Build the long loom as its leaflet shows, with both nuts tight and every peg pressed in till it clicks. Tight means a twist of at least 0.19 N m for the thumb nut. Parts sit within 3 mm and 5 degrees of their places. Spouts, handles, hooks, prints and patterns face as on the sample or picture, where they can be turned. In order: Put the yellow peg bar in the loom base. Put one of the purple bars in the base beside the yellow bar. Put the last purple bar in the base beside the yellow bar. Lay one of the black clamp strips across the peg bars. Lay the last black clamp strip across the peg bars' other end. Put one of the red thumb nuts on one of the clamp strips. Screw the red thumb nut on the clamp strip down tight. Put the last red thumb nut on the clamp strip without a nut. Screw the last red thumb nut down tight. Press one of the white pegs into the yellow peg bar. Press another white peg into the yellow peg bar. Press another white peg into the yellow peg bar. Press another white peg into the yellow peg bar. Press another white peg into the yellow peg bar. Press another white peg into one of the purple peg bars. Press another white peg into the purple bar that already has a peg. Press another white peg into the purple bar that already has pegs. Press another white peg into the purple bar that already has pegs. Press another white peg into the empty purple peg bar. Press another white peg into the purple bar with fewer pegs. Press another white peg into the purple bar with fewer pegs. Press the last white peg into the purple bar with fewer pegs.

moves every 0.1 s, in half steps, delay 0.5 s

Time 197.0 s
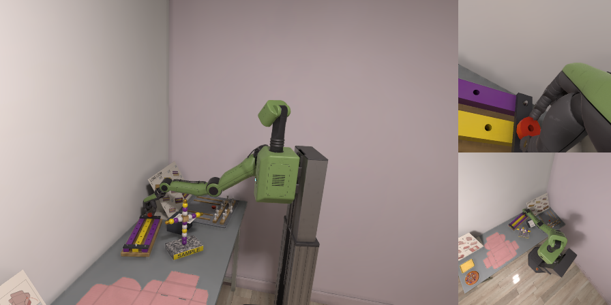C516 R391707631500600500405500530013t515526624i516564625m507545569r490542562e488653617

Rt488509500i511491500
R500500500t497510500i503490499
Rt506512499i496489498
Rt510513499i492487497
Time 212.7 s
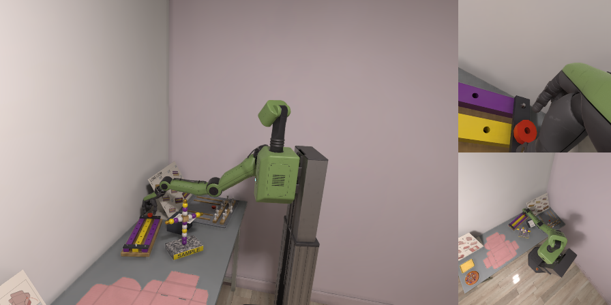C516 R392704631500600500405500530037t515512626i516583627m506545590r490541566e488653617

R500500500502498501500t500511501i500490501m500492500
R500500500504496500500t500516501i500484501m500488500
R503500499505492499500t500515501i500486501m500488500
R503498499509488501500t500512500i500488500m500488500
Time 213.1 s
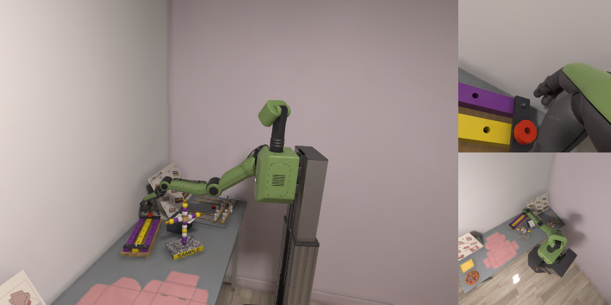C516 R392704631500600500405500530096t515489623i523604625m506600626r490541566e488653617

R503498499512484500500t500513500i500488500m500488500
R503500499513482498500t500514500i500489500m500488500
R504500498515480497500t500512500i500489500m500488500
R505500499515478497500t500503500i500495500m500489500
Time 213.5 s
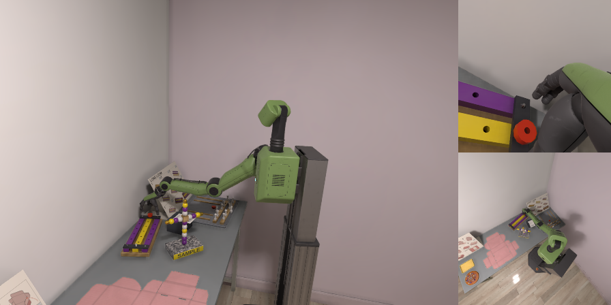C516 R392705631500600501404500528085t515497624i524596625m506599625r490541566e488654617

R504500500515480497500t500502500i500495500m500495500
R503502499514480499500t500499500i500499500m501500500
R504502498514480499500t501509499i500494499m500497499r500500499
R504502498515480497500t501500500i500499500m500499500r500499500
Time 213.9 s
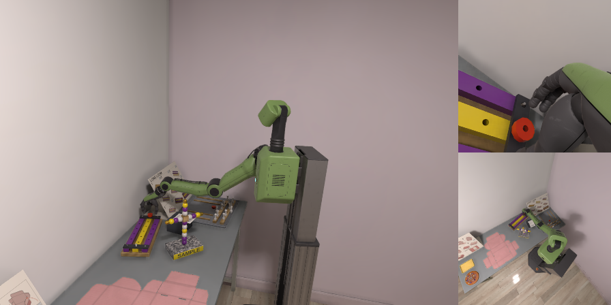C516 R392704631500600509402498517054t515513624i524581625m506584625r490541566e489655617

R503502499515480497500t501509498i500495499m500494499r500500499
R501502498516480500500t500498500i500502500m500500501r500500501
R499504497516480500500
R498502496513482501500
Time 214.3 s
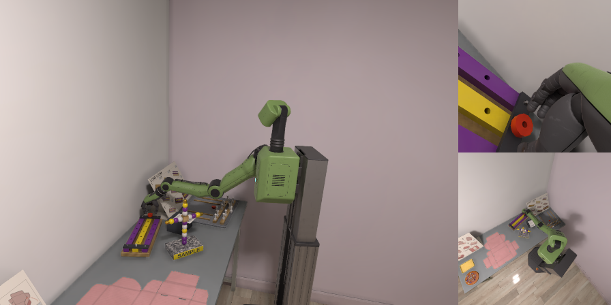C516 R393704631499598521400499501041t515518624i524574626m506575625r490541566e490656617

R494500494511486502500
R492500493507490504500
R492500493504494505500
R498508496
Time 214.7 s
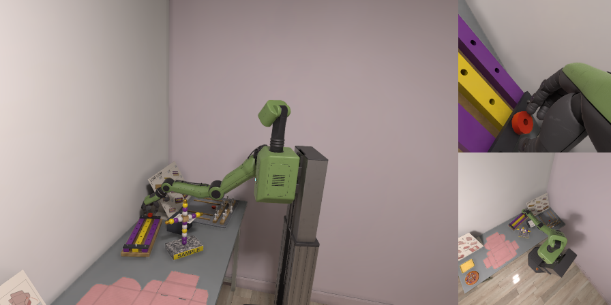C516 R393705632496595532401500485031t516524623i524570625m506572625r490540566e492658616

R499514497
R500518500
R500514500500500500500
hold
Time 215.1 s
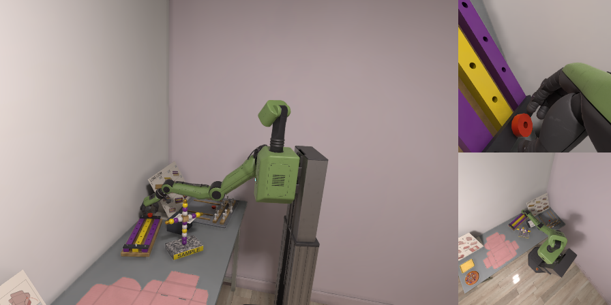C516 R392705631490592539403501474037t515521624i524573625m506573626r490540567e492658615

R501502498
Rt500502501i500499501m500497500
Rt500504500i500496500m500494499
Rt500505500i500496500
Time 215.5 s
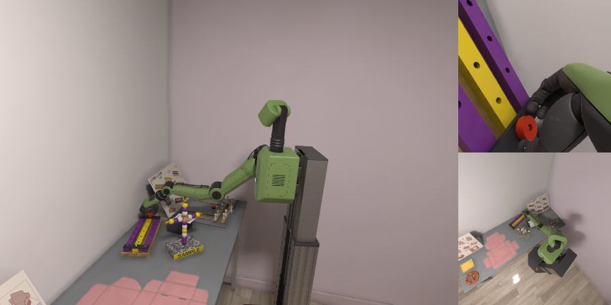C516 R392708630489591539404500473037t515521624i524573625m506573626r490540567e492659615

Rt500505500i500494500m500495500
Rt500499500m500496500
Rt500499500i500495500m500496500
Ri500494500m500495500
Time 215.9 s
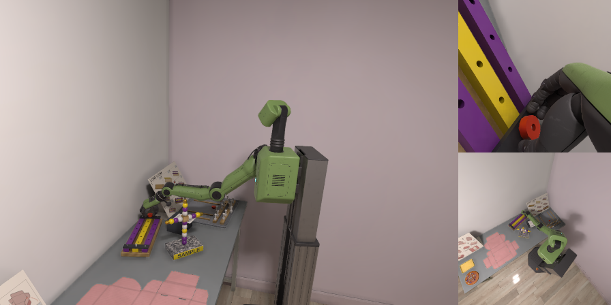C516 R392708630489591539404499473036t515521625i524572625m506572626r490540567e492659615

Ri500494500m500495500
Ri500493500m500501500
Ri500492500m500501500
Ri500492499
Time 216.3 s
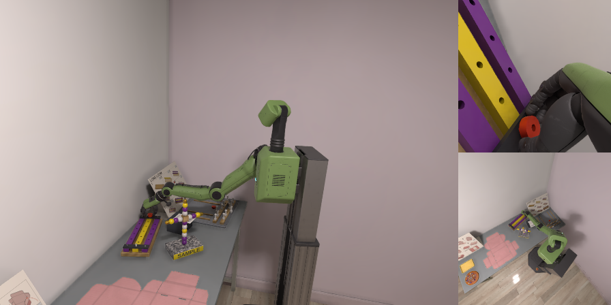C516 R392708630489591539404499473028t515523625i524568626m506565625r490540567e492659615

Rt500502500i499495499m500499500
Rt501512498i498493497m500495498r500500499
Rt502523494i497488495m500490496r500500497
Rt503531489i497483493m499487494
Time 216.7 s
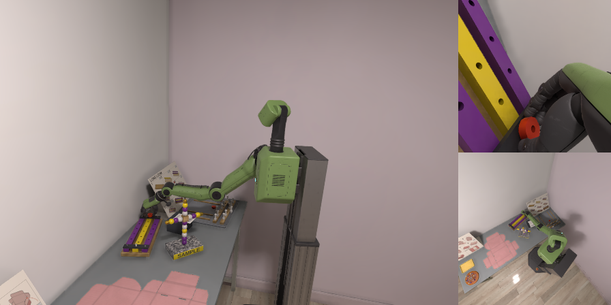C516 R391708630488591539404499473026t515522625i524564626m506564626r490540567e492659615

Rt503529490r500500497
Rt503529490i497483494m499487494r500500497
Rr500500497
Rt502528490r500500497
hold
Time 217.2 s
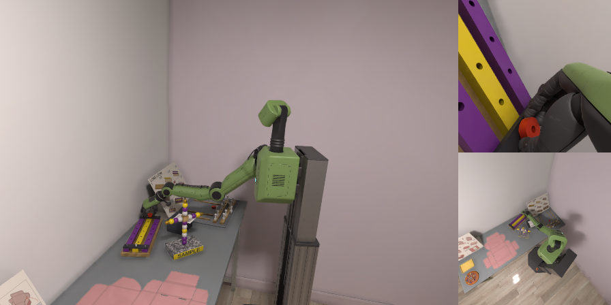C516 R392708630488591539404499473022t515525624i524561626m506562625r490540565e492659615

R501504505498502499500r500501497
R499504506495506497500
R499504506490512497500
R499504509486518496500r500501498
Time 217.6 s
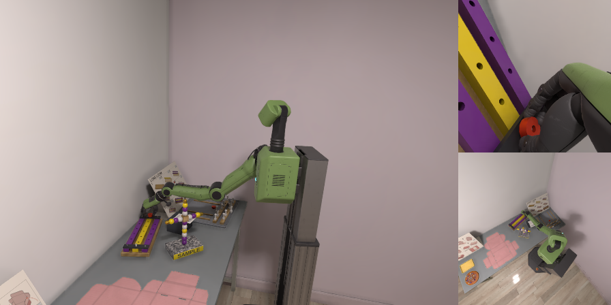C516 R392708630488591539404499473021t515526624i524561626m505562625r490541561e492659615

R499504509481524496500
R499502509479528497500
R498502511479530497500
R500502512479530499500
R501502510479530499500t507529490r500501499
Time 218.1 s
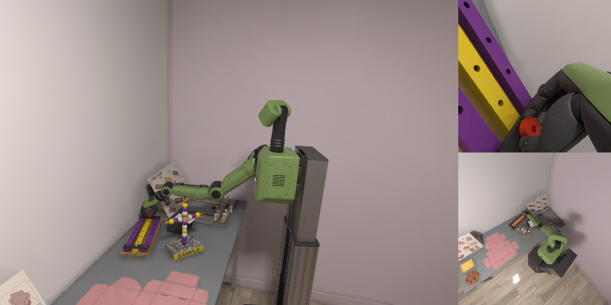C516 R392708630491593535403499478021t515526624i524561626m506562625r490541558e491657615

R503502511478530501500
R502502513480532502500t511529491i497487495
R504502514480532502500
R505502512482530503500t514529490
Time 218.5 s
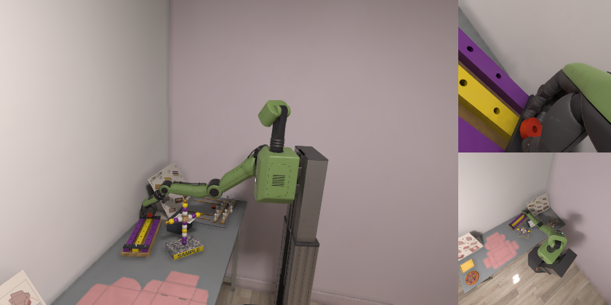C516 R391708630499598522400500497020t511525624i524559626m506562624r490542556e488654615

R505504512484528504500
R505504512486522504500t516529490
R506504510490516501500
R506504510495510501500t517529490
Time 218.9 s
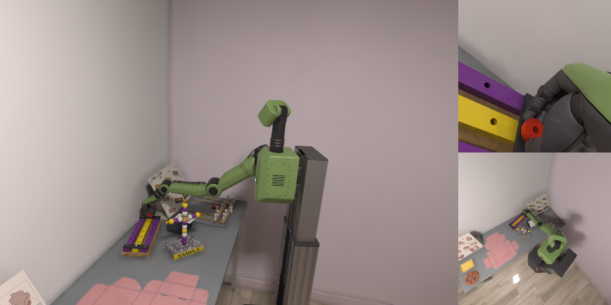C516 R391708630500600509401499516019t508526624i524557625m506563624r490543555e488653616

R506504510497506501500
Rt519529490i498487495
hold
R502500501500500500500
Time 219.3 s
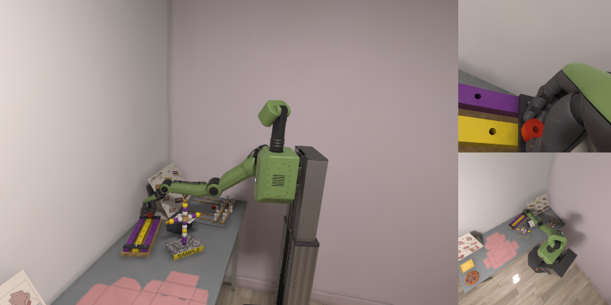C516 R391708630497600495407499536019t507526623i523557625m506563624r490543555e488654617

R500500500t519530489i497486494m499485496
hold
hold
Rt516529490i496487494m498486495
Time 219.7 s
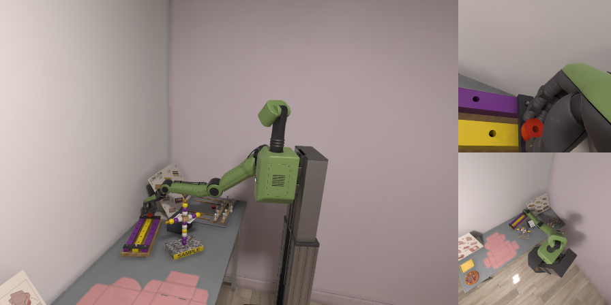C516 R391708630496600494408499538019t507527623i523558626m506563624r490543555e489654617

Rt510514497i498494498m499493498
Rt501500500i500501500m500500501
Rt501499500i501502500m501502500
Rt501498500i500503500m500503500
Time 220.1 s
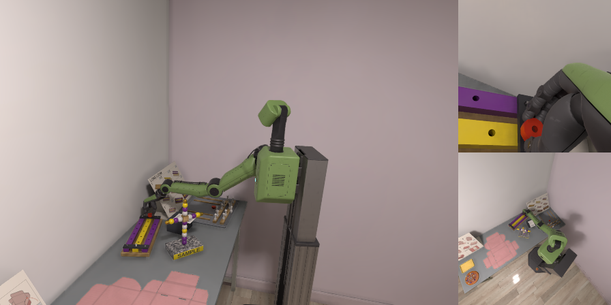C516 R391708630496600494407498537019t509526624i525557626m507563624r490543555e489654617

Rt502497500i500504500m500504500
Rt504493500i500513500m500508501r500499503
Rt505496500i499514499m499508501r500497506
Rt504500501i499509500m499503501r500498507
Rt503502501i499502500r500498506
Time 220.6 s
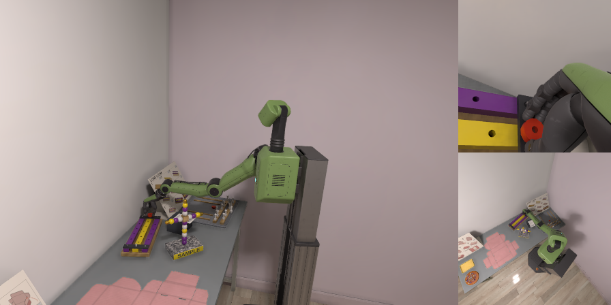C516 R391708630496600494407499538023t507524624i525559626m507565624r490543555e489654617

Rt502502500r500500505
hold
Rt501501500r500500502
hold
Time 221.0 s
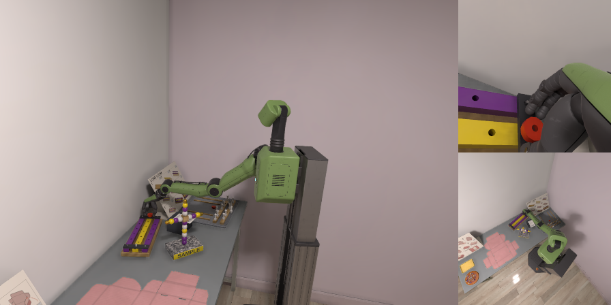C516 R391708630496600493408499538038t512519624i524572625m507573625r490541559e489654617

hold
R500498500
R502494504504496498500
R504488505508492495500
R501482503509488496500
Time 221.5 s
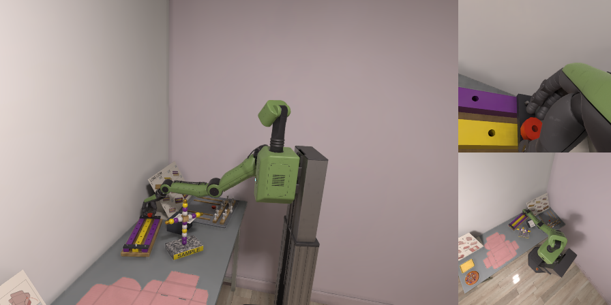C516 R391708630496600493408499538035t515522624i524572626m506572625r490540566e489654617

R500482500509488496500
R501488498
R501496498501498498500
hold
hold
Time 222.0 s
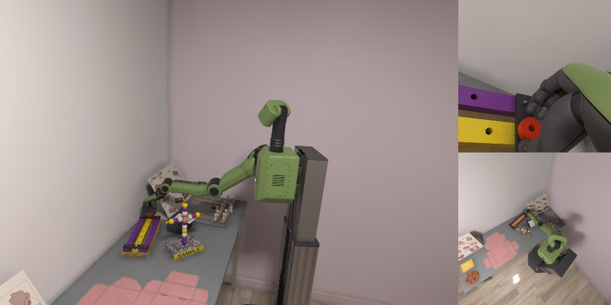C516 R392707631498600496407499536035t515522624i524572626m506572625r490540566e489654618

hold
Rt500496501i499505501m500496498
Rt500486502i497516502m499483487
Rt500475500i494526500m499474469
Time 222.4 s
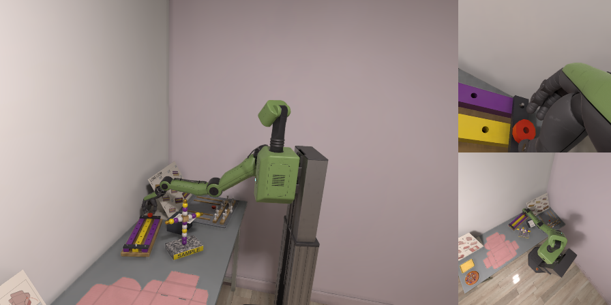C516 R392704631500600500405500530035t515522624i524572626m506572625r490540566e488654618

Rt500472498i493527497m500477460
Rt500479497i494518496m501489468
Rm501498480
Rm500500491
Rm500500495
hold
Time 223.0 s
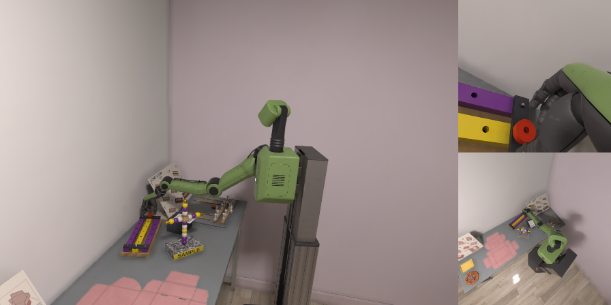C516 R392704631500600500405500530047t515509626i521587628m505554611r490540566e488654618

hold
hold
hold
hold
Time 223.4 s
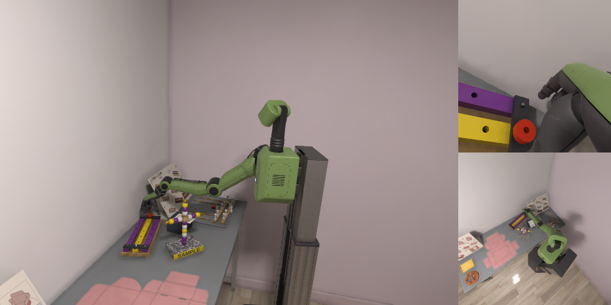C516 R392704631500600500405500530071t515489623i515605624m506544577r490540566e488654618

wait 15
R508490498t501502501i500493502
R518480497503500499500t500511501i500483502
R537472496503498499500t500511501i500483501
R558468492505498499500t500513501i500488500
R578464490506498501500i500490499
R592460489507496504500i500488500
R600460487507496504500t500502498i500488500
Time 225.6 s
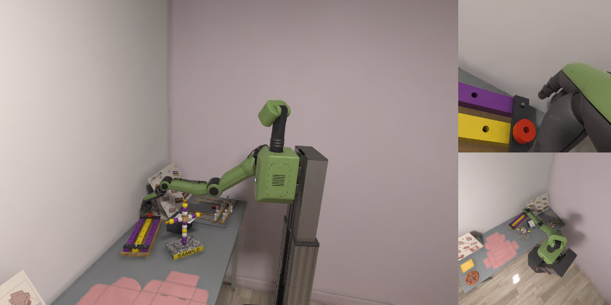C516 R392704631500600500405500530070t515489623i515604624m506544575r490540566e489655618

R603462491506500506500t500506499i500495500
R606474513500514512500t500509499i500496500
R609490536494528515500t500510500
R602508555490538517500t500511500
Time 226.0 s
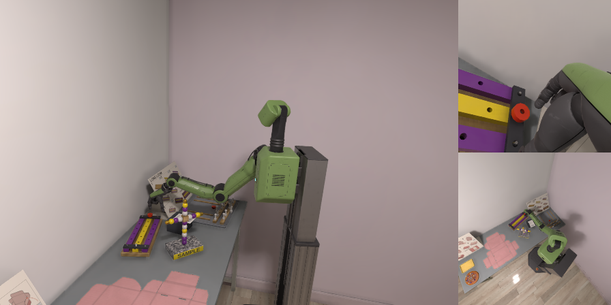C516 R404697630499600503404498529046t515504626i515585625m506544575r490540566e500664619

R594518569486542520500t500505500i500494499m500500499
R585526573487540522500t500501500i500499500m500500499
R578530573488534521500t500502500i500498500
R572530575487526518500t501513498i501490498m500500498r500500498
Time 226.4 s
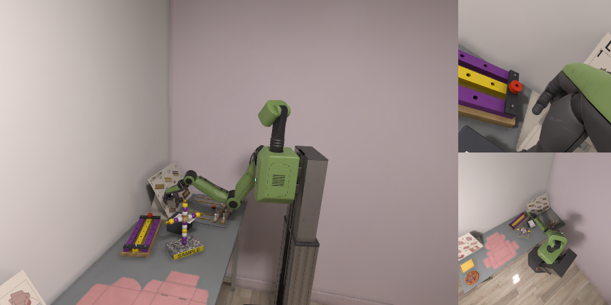C516 R426689630493599507405491531035t515509624i515575625m506543575r490540566e519675625

R568530574488520516500t500502500i500499500m500500501r500500501
R566532573487514511500t499500500i500504500r500500501
R562532571487512506500t499496501i499507501r500500501
R559530569486512501500
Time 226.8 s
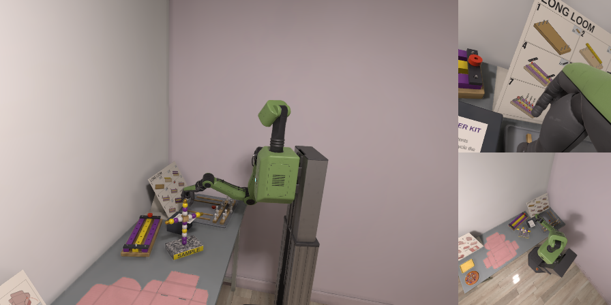C516 R447692643479598503421481558024t515518624i515571625m506543574r490540566e545674644

R557528568484514495500
R557526566485518494500
R554526562487522490500
R547524553490520489500
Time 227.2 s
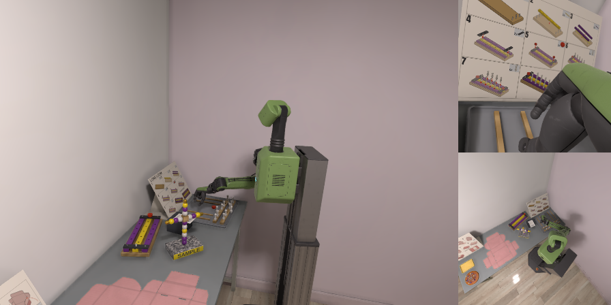C516 R462699659468595498433479572019t515522624i516569625m506543574r490540566e565653667

R541522545495516488500
R530522536502500485500
R520524528506482482500
R512518519505476484500
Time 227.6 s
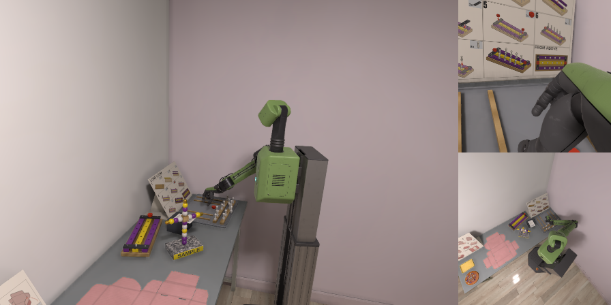C516 R474705674469595491441489580022t515521625i515572625m506543574r490540566e564625683

R505512508504478489500
R499504502503486495500
hold
hold
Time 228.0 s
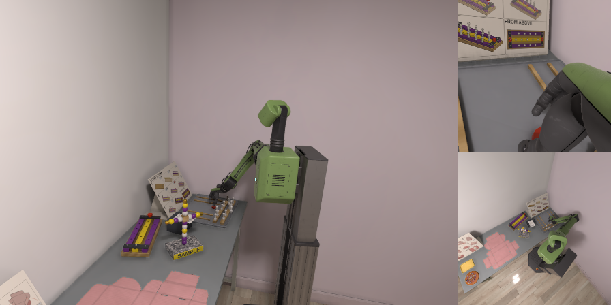C516 R483710684477597489447497585022t515521625i515572625m506543574r490540566e553610687

R505506508494506503500
R507514516487508506500
R507520516489500507500
R506522510495490509500
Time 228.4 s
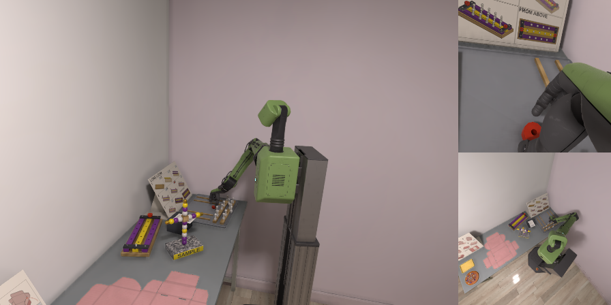C516 R485713687486598489435499576022t515521625i515572625m506543574r490540566e550608687

R501518505499488506500
R500510500502490504500t500506500i500497500
R498506499503492502500i500496500
R498504499t500506500
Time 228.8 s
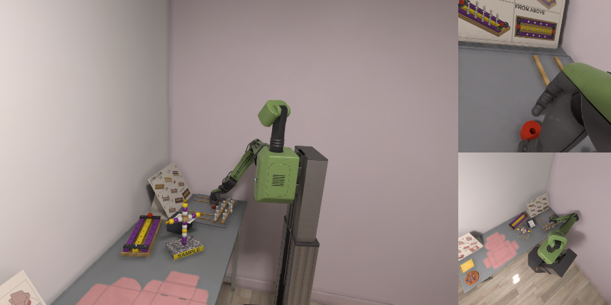C516 R486715688484598485437502578022t515521625i515572625m506543574r490540566e553610687

R498502499500498500500t500505500i500496500
R500500500t500505500i500496500
Rt500500499i500496500
Rt500503499i500498500
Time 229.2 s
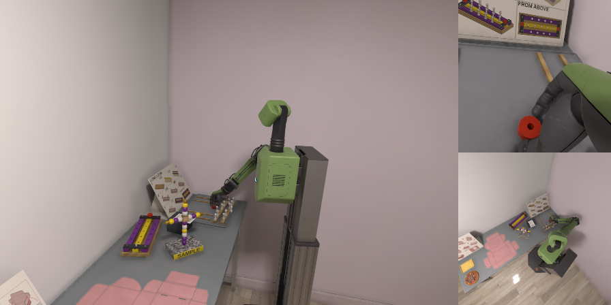C516 R486719690481597482432500573021t515522625i515572625m506543574r490540566e562619685

Rt501508498i501494499m500500498r500500498
Rt501513497i501490497m500500497r500500497
Rm500500497r500500497
Rt501512497i501488497m500500497r500500497
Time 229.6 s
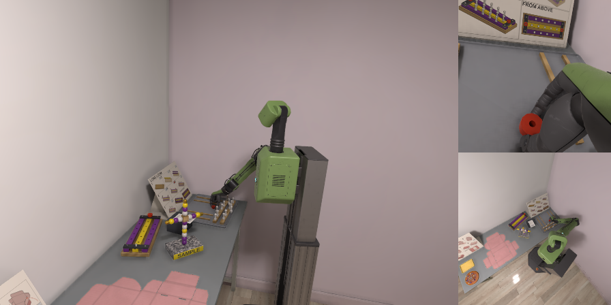C516 R486719690482597482430500571013t515528625i515568625m506543574r490540566e563619685

Rm500500497r500500497
R501494498500504500500m500500497r500500497
R501490498498510499500i502489497m500500497r500500497
R501486498497516498500
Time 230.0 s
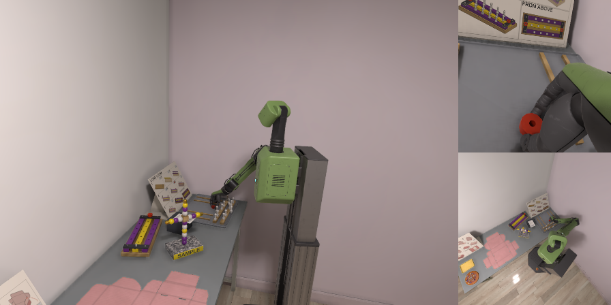C516 R486719690482597482430500571011t515529624i515568626m506543573r490540564e563619685

R500482500498518496500m500500497r500501497
R495478492503510490500
R490478478511498485500m500500497
R483476458517488487500m500501498r500501499
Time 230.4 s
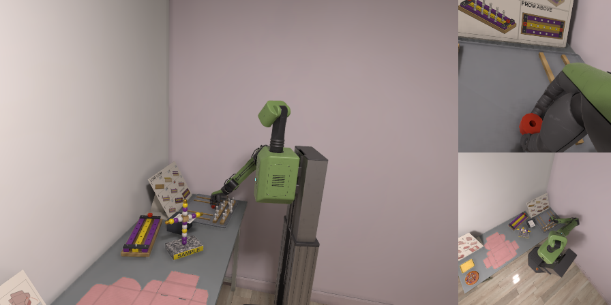C516 R486719690481597482431500572011t515529624i515567625m506543569r490540561e563619685

R480472447518482492500
R485472447510482503500
R487478451502486513500m500501499r500501499
R488480449503496518500
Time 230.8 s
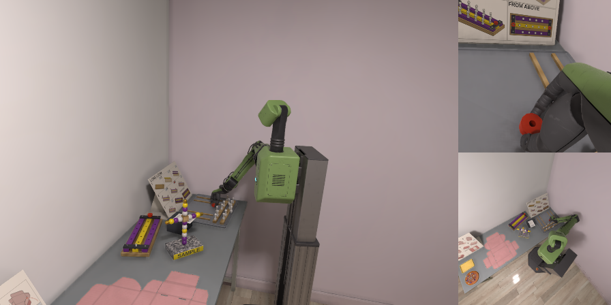C516 R486715689483597484439502579011t515529624i516567625m506543566r490541557e553609687

R484480444506508517500
R477480436507518511500
R471476432508522502500
R468472428505520491500
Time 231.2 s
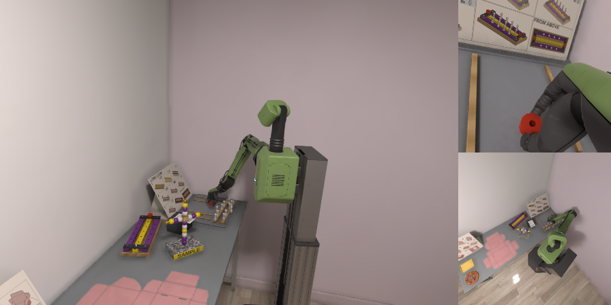C516 R483710681490599493431498573011t515529624i516567625m506544564r490542556e544603687

R468470428501516482500
R471472432499506478500
R472474437498494476500
R479482453498490480500
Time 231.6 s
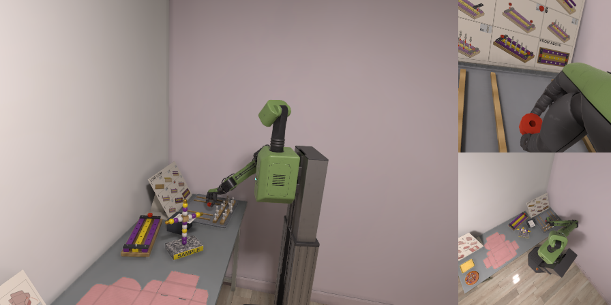C516 R479705668478597498435486575012t515529624i516567625m506545563r490543556e568632680

R487488467497490485500
R494494483
hold
hold
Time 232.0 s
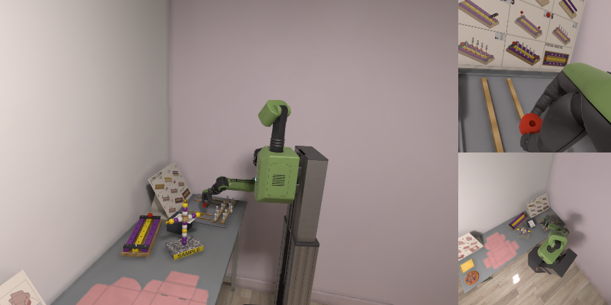C516 R473699652488599502442492581012t515529624i516567625m506545563r490543556e562664657

hold
B500500497
B500500492
B500500485
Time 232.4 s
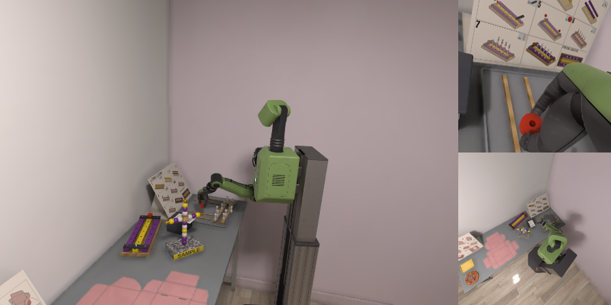C516 R470696644500600500437500577012t515529624i516567625m506545563r490543556e553672647

B500500477
B500500470
B500500464
B500500458
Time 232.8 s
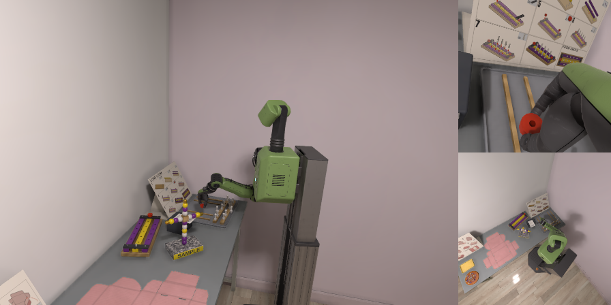C516 R470696645500600500437500578012t515529624i516567625m506545563r490543556e553672647

B500500453
R502500501 B500500447
B500500442
B500500437
